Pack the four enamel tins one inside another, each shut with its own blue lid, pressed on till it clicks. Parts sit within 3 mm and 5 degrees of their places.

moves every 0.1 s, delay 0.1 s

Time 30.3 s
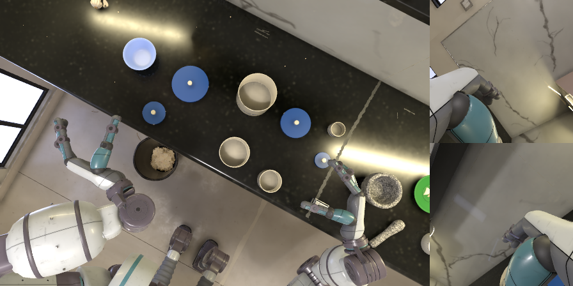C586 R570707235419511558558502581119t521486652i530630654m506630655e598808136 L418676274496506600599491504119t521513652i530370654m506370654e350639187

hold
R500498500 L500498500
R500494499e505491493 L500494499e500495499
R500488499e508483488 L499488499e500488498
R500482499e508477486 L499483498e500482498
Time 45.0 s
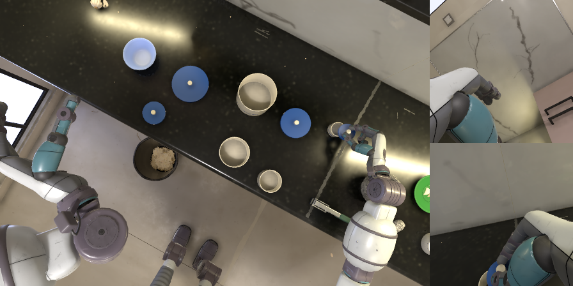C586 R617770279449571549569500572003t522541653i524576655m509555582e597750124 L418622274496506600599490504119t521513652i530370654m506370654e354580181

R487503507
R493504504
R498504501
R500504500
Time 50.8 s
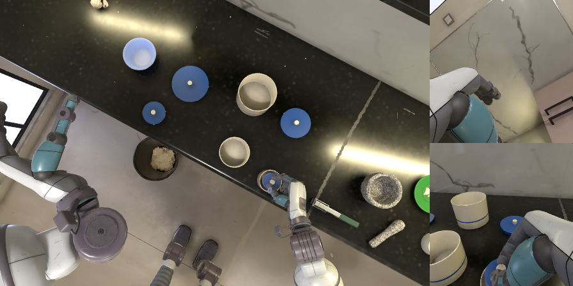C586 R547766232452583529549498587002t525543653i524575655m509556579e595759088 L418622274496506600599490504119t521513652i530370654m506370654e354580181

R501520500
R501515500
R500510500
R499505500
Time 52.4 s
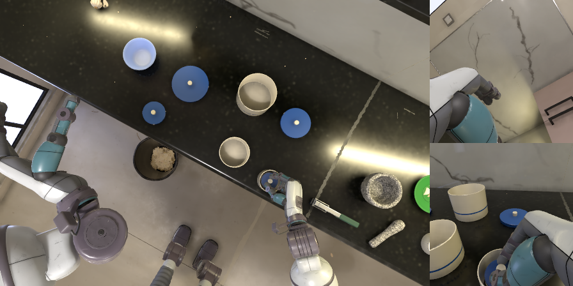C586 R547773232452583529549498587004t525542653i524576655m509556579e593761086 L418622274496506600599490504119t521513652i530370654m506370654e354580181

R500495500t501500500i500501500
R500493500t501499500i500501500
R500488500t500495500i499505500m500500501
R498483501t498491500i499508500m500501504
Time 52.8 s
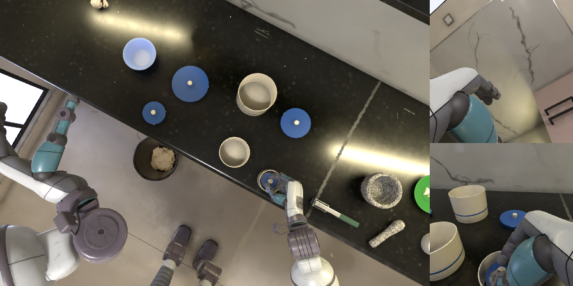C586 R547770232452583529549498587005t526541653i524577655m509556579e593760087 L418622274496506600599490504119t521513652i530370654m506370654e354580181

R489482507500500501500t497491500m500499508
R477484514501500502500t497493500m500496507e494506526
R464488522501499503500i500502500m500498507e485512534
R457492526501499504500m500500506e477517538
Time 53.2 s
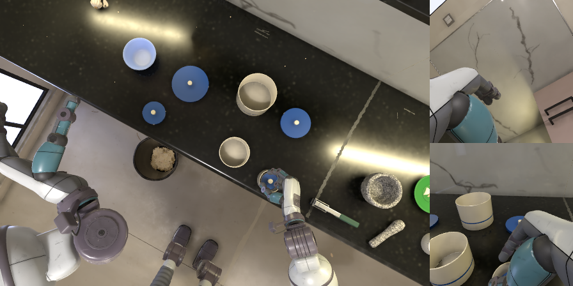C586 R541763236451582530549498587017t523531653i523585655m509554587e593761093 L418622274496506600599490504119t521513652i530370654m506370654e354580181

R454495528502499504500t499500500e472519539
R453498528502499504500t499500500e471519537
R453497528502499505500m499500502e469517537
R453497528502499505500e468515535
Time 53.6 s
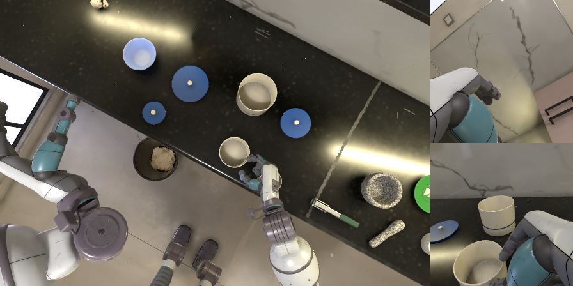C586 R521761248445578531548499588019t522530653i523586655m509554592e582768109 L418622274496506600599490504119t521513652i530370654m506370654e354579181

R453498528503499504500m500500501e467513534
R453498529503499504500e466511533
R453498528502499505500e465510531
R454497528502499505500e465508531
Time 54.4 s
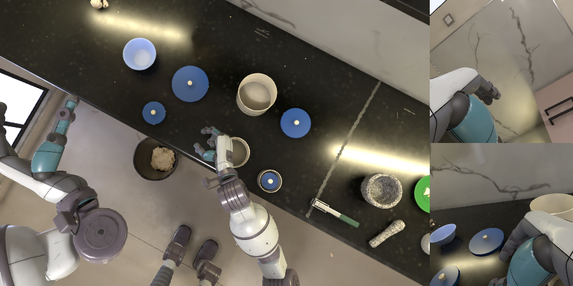C586 R481758272435568533544499590019t522530653i523586655m509554593e556775138 L418622274496506600599490505119t521513652i530370654m506370654e354579181

R454500528502500505500e465501526
R454503528503500505500
R455511527503499504500
R457519525502499504500
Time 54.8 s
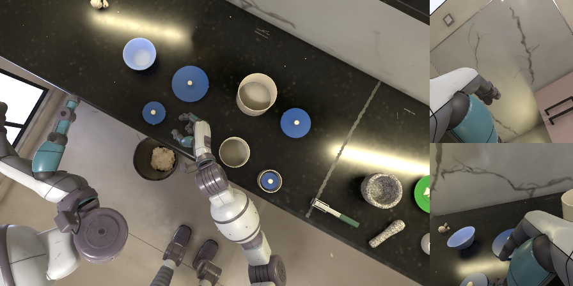C586 R461759284429562534543500590019t522530653i523586655m509554593e543774150 L418622274496506600599490504119t521513652i530370654m506370654e354580181

R462529523502500505500e478499511
R468535520502500505500e491496510
R478533515502500503500e499494509
R485526510501500502500e502494508
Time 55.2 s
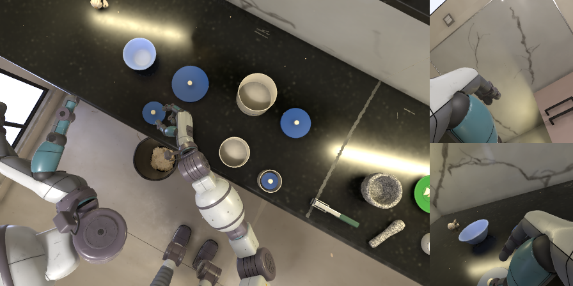C586 R445770293425557534542500591019t522530653i523586655m509554593e533773156 L418622274496506600599490504119t521513652i530370654m506370654e354580181

R493514505e503496505
R498506501
hold
hold
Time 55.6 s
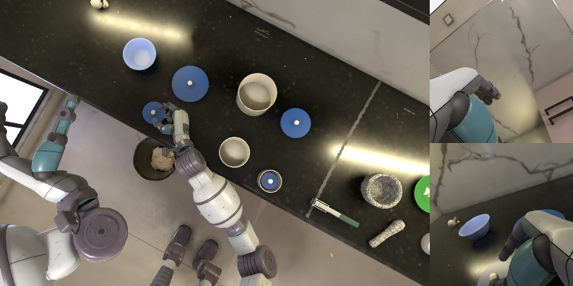C586 R442776295425556534542500591019t522530653i523586655m509554593e534772158 L418622274496506600599490504119t521513652i530370654m506370654e354580181

R492506504t500502500i500497500e500495507
R484512508t500506500i501493500e500490513
R485514508e502489515
R491513505t500505500i501493500e505491511
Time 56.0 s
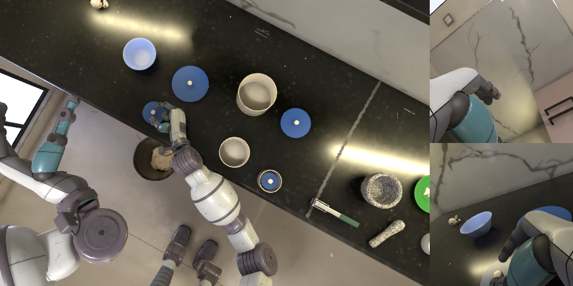C586 R438779297425556534542500591014t522534653i523582655m509554593e534770161 L418622274496506600599490504119t521513652i530370654m506370654e354579181

R497508502t499504500i500494500e505494506
Rt499504500i500494500
Rt499505500i500494500
Rt499505500i501493500
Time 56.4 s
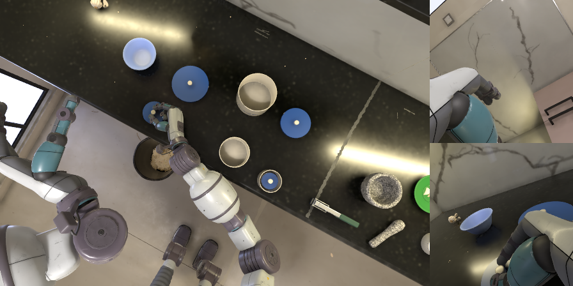C586 R436781298425556535542500591006t522538654i524575655m509554593e535767164 L418622274496506600599490504119t521513652i530370654m506370654e354579181

Rt499502499i501496499
Rt499505498i501494497m500500498
Rt500510497i502491496m500499496
Rt499511497i501490497
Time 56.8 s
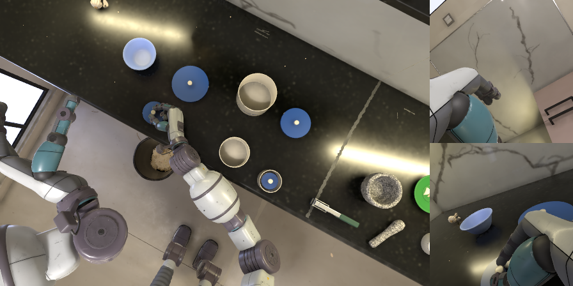C586 R436781298425556534542500591004t523539654i524573655m509554592e535767164 L418622274496506600599490504119t521513652i530370654m506370654e354579181

Rm500500496
Rm500500496
R500498500m500500496
R505487497m500500496
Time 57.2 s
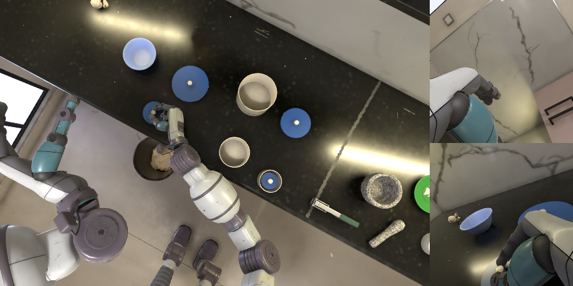C586 R437781298425556534542500591003t523540653i524573655m509554587e535767164 L418622274496506600599490504119t521513652i530370654m506370654e354579181

R512473493t500508498i501492498m500500496
R521462488t501507498i501493498m500500496e525494498
R528461483500501500500m500500497e532493495
R535467479m500501497e537494489
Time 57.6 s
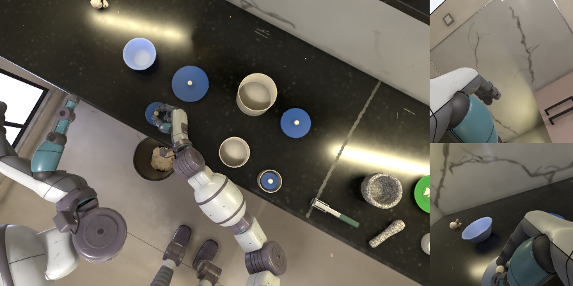C586 R443770294425556535542500591003t521539653i524573655m509554582e541766163 L418622274496506600599490504119t521513652i530370654m506370654e354580181

R541474476t501509498i501492497e540495483
R545483474500500500500t502510498i502491497m500501498e542497477
R547490473m500501499e543497472
R547495472500500500500t502510497e543497469
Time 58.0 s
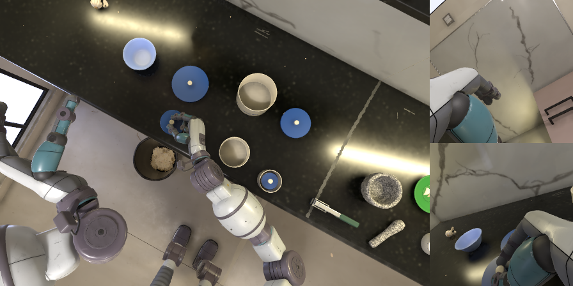C586 R460760284426556536544500590004t522539653i524573655m509555579e557764156 L418622274496506600599490504119t521513652i530370654m506370654e354579181

R548495472500501500500e542495467
R548496472e541493466
R548496472e541490464
R548496472500500500500e540488463
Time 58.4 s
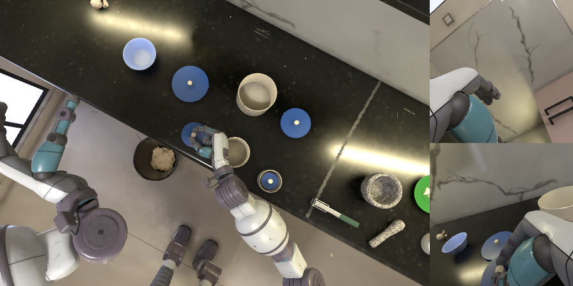C586 R483758271426556537545499589004t522540653i525573655m509556579e578762139 L418622274496506600599490504119t521513652i530370654m506370654e354580181

R548497472e539486462
R547496472500501500500e538483461
R547495472
R547495472
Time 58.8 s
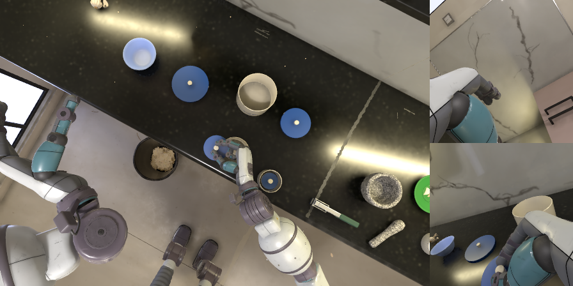C586 R500756261427556539546499589004t522540653i525573655m509556579e590757126 L418622274496506600599490504119t521513652i530370654m506370654e354580181

R548497472499500501500
R548496472e532473458
R547496472500501500500e531469458
R547495473
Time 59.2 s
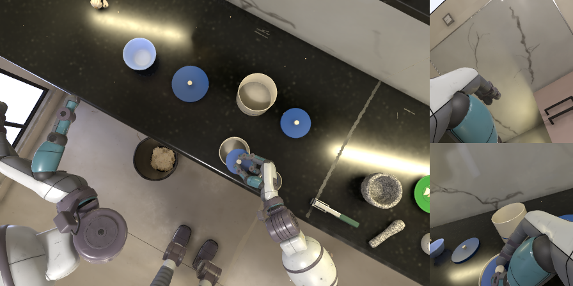C586 R520754249427556539547500588004t522540653i525573655m509556579e603748108 L418622274496506600599490504119t521513652i530370654m506370654e354580181

R547496472
R547499473
R547504473500501500500
R545512474e515466461
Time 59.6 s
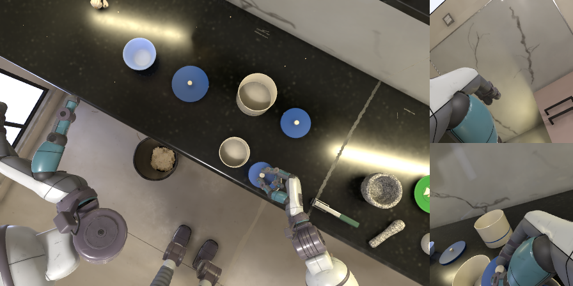C586 R540753237428556540548499588004t522540653i525573655m509556579e614734090 L418622274496506600599490504119t521513652i530370654m506370654e354580181

R541519476t503510498i501491497e512469466
R531522483t502507499i500494498e507478476
R520521488t502508498i500493498e503488486
R510512495t502509498i501492498e501495494
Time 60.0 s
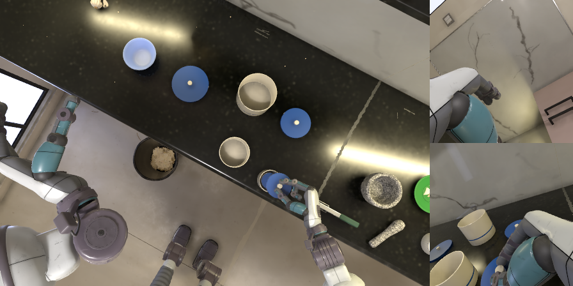C586 R555761228428556540548499587004t523539653i524573655m509556579e619722076 L418622274496506600599490504119t521513652i530370654m506370654e354580181

R503505498499501500500t502508498e501499498
Rt501507498i501493498e500499500
Rt500504499i500496499m500500501
Rm500499503
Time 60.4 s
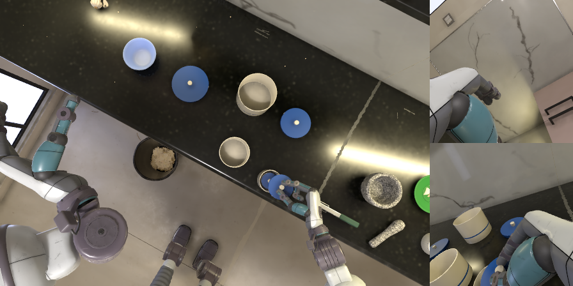C586 R557763227428556541549500587004t523539653i524573655m509556579e619721074 L418622274496506600599490504119t521513652i530370654m506370654e354580181

R499501501
R493501505m500499503
R486501508
R481502509
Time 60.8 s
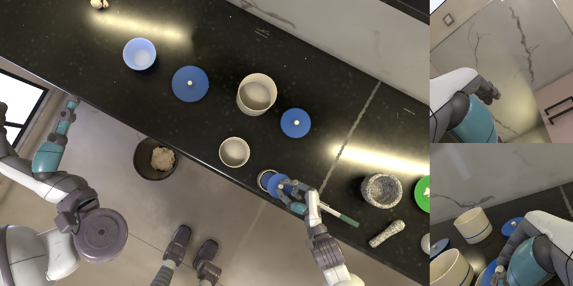C586 R555764228428556540549500587004t523539653i524573655m509554582e619722075 L418622274496506600599491504119t521513652i530370654m506370654e354579181

R482502509
R488503506
R494503503i501495498m500500501
R498504501t500506498i501494498m500501500
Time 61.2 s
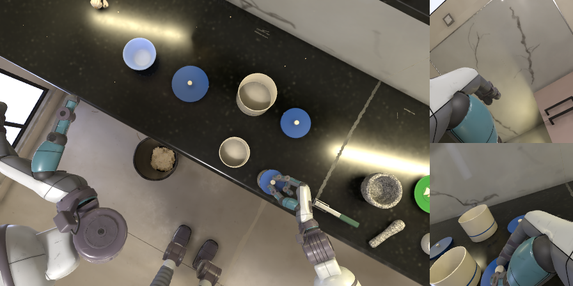C586 R549765232428557541549500587004t523539653i524573655m509554583e616729079 L418622274496506600599490504119t521513652i530370654m506370654e354579181

R499504500t500507498i501493498m500501499
R500505500t500508498i501492498m500501497
R500506500t501509498i501491498
Rt501510497i501490497m500500497
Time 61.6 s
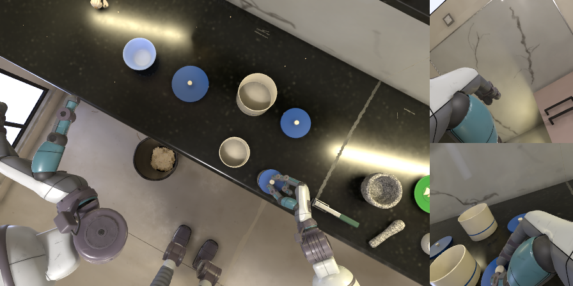C586 R548767232428556541549500587004t523539653i524573655m509556581e615730079 L418622274496506600599490504119t521513652i530370654m506370654e354579181

hold
hold
R500504500
R500508500
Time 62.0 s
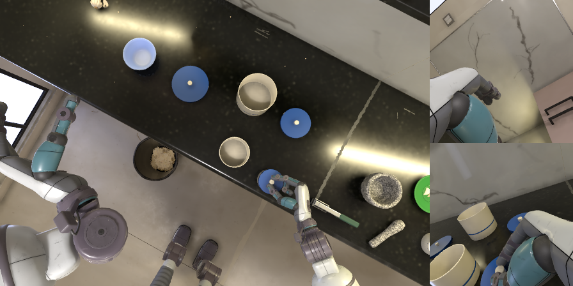C586 R548767232428556541549500587004t523539653i524572655m509555579e615730079 L418622274496506600599490504119t521513652i530370654m506370654e354579181

R500510500
R501511500
R500514500
R500517500t498510498i502491497
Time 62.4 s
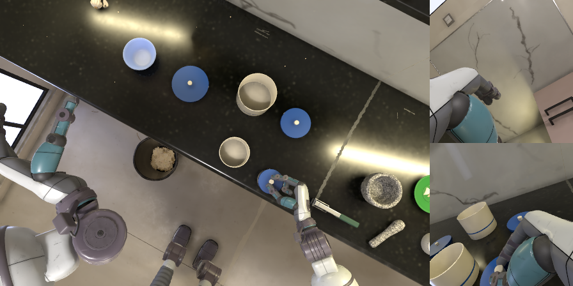C586 R548769232428556541549499587004t525539653i524572655m509555579e615731079 L418622273496506600599490504119t521513652i530370654m506370654e354579181

hold
R499516499498500499500
R499515500
hold
R499513500t495511497i500488496
R499507500t496514496i501485495
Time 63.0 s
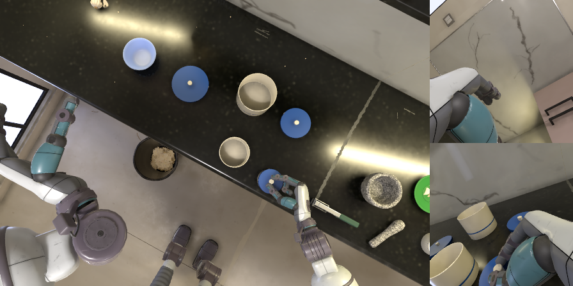C586 R549769232428555541549498587003t527540653i526572655m509555579e615731079 L418622273496506600599490504119t521513652i530370654m506370654e354579182

R499500501497500498500t496515496
R498498501495500493500
R497497501492500487500
R497497501491500484500
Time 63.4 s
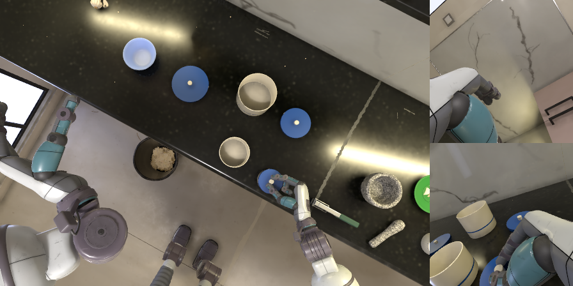C586 R548769232430559539549500587003t525540653i525572655m509555579e615731080 L418622274496506600599490504119t521513652i530370654m506370654e354579181

R497498502491500483500e504496522
R497498502491500483500
R497499502490500483500
R497499502490500484500
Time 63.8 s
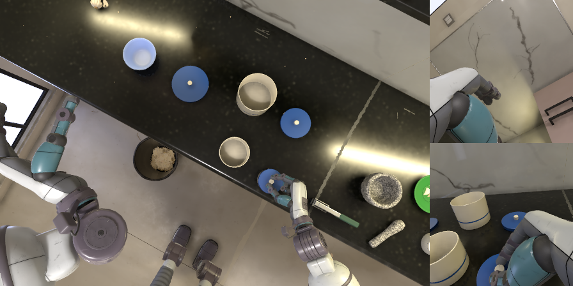C586 R548768232446578531549500587003t525541653i525573655m509555579e616730088 L418622274496506600599490504119t521513652i530370654m506370654e354580181

R496498502491499485500
R495488505495498491500
R493476508499497497500
R491462511501495502500t501515495i502484494e505487517
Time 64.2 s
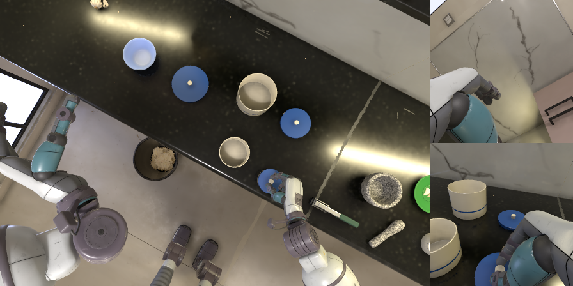C586 R547766233461590521548501588003t523541653i525573655m509555579e616730099 L418622274496506600599490504119t521513652i530370654m506370654e354580181

R488456512502493504500e506484519
R486454515502493505500e504485523
R482458519502493505500t504514496e500490527
R477464525502493505500e495495534
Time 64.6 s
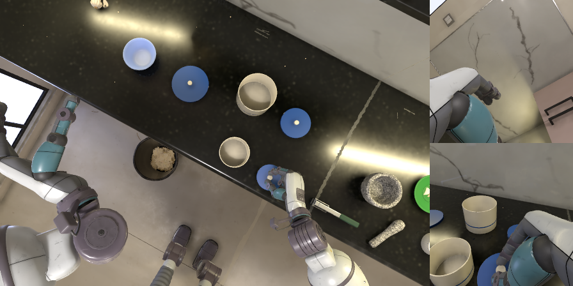C586 R542750238456588519541500591003t522541653i524573655m509555579e618724107 L418622274496506600599490504119t521513652i530370654m506370654e354580181

R473475529502493505500e491501538
R470489532502493505500e487507539
R471500531502494504500e485511535
R477509524501496503500e486512524
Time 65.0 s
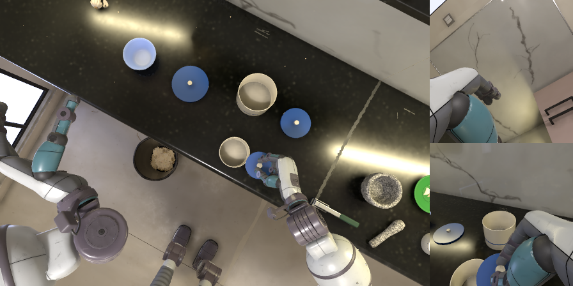C586 R531739249448584516531500595003t523540653i524572655m509555579e615724123 L418622274496506600599490504119t521513652i530370654m506370654e354580181

R485513516501497502500e489511513
R493509508e494507504
R498504501501500501500e498504500
Re501501498
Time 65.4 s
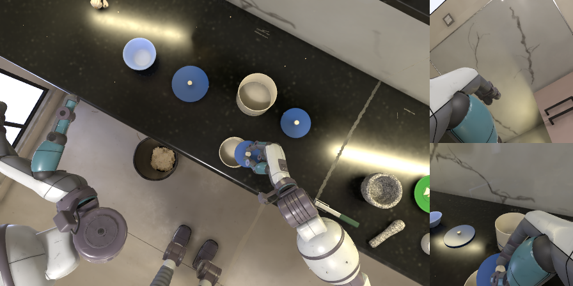C586 R524743257445582514526501597003t523540653i524572655m509555579e610728131 L418622274496506600599490504119t521513652i530370654m506370654e354579181

hold
R500499500t503515495i502485495
hold
hold
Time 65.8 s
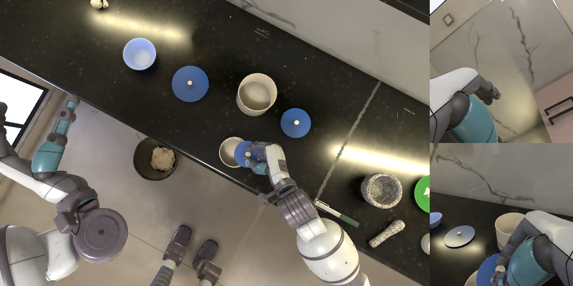C586 R524743257445582515526500596003t523540653i524572655m509555579e610728130 L418622274496506600599490504119t521513652i530370654m506370654e354580181

hold
R488502503
R476506505
R474517505
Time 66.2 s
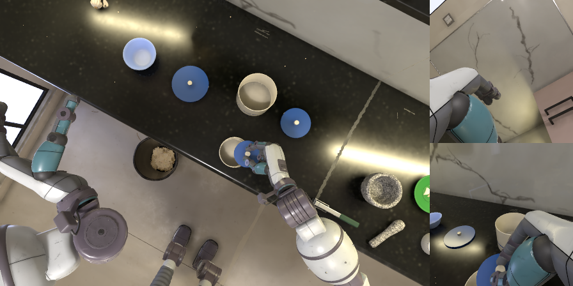C586 R522743257445582515527500596003t524541653i524573655m509555579e609729131 L418622274496506600599490504119t521513652i530370654m506370654e354580181

R482528504
R491536502e491516496
R498538500e494515491
R501534498e495513490
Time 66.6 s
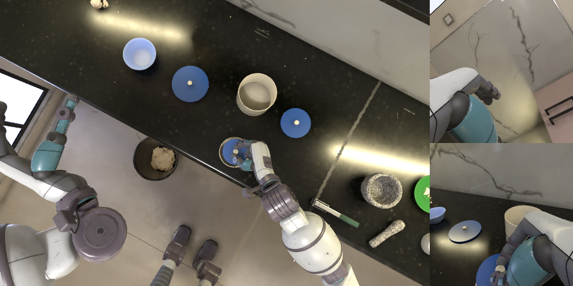C586 R514754259445582515526500596003t524541653i524573655m509555579e604736134 L418622274496506600599490504119t521513652i530370654m506370654e354580181

R501529498e496512492
R500518500e497507495
R500511500
R500503500
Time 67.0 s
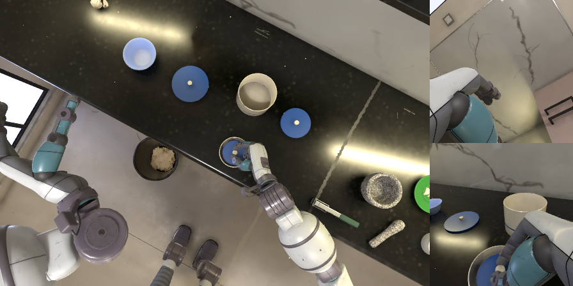C586 R514766259445582515526500596003t524541653i524573655m509555579e602741131 L418622274496506600599491504119t521513652i530370654m506370654e354580181

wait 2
R500501500
hold
R499501500t503515496
hold
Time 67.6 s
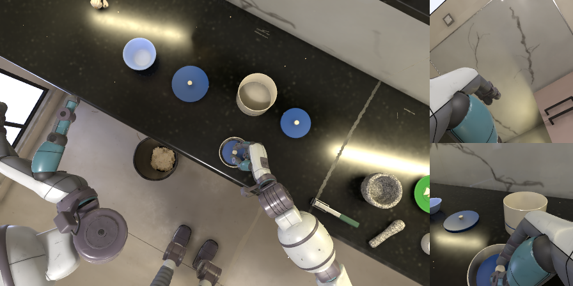C586 R514767259445582515526500596003t524541653i524573655m509555579e602741130 L418622274496506600599490504119t521513652i530370654m506370654e354579181

R499501501
hold
hold
R499501500
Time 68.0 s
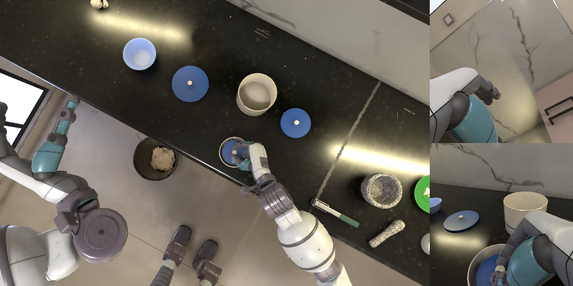C586 R514767259445582515526500596003t525540653i524572655m509555579e602741131 L418622274496506600599490504119t521513652i530370654m506370654e354579181

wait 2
Rt501508498i501492498
R499500500t499500500i500499500
R499499500t500499500i500501500
R499498500
R500495500t501499500i500501500
R500492500
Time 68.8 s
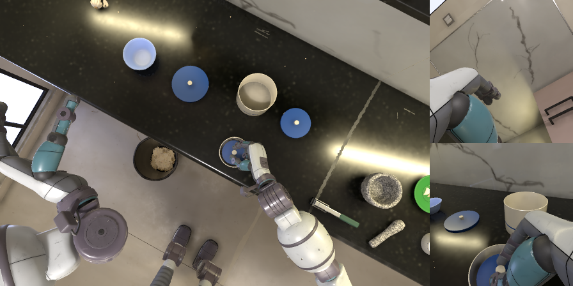C586 R514766259445582515526500596006t524538653i524575655m509555579e602741131 L418622274496506600599490504119t521513652i530370654m506370654e354580181

R500487500t500495500i499505500m500500501
R502483501t499492500i499509499m500498504
R515484506501502501500t498492500i499510499m500499509
R530491511502503503500t497496500m500499509
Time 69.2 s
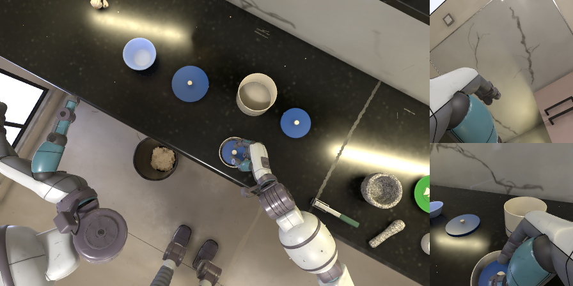C586 R515761259445582516527500596014t524533653i523581655m509554582e603739132 L418622274496506600599490504119t521513652i530370654m506370654e354580181

R543501515502505506500m500500504e510494484
R551508517503506508500m500500503e509496482
R555512518504507508500m500500503e507499481
R554514518504508508500e505502484
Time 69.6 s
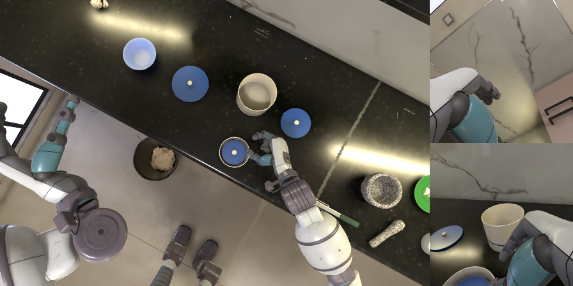C586 R533761266439576522534499594019t522530653i523586654m509554589e606737127 L418622274496506600599490504119t521513652i530370654m506370654e354579181

R554514519504508507500m499500503
R553514519504507507500m499501502
R553514519504507508500
R553515518503508508500m500501501
